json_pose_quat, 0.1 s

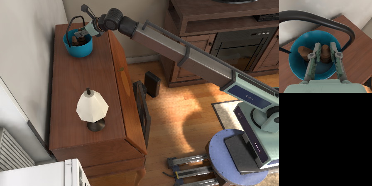R 976 -456 85, 70 -46 -56, -55 -84 0, 25. Base. Camera 897 501 789, -15 -60 -79, -98 20 3
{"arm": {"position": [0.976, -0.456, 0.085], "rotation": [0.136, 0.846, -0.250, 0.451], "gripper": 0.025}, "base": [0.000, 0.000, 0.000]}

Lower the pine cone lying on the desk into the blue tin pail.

{"arm": {"position": [0.976, -0.457, 0.080], "gripper": 0.022}}
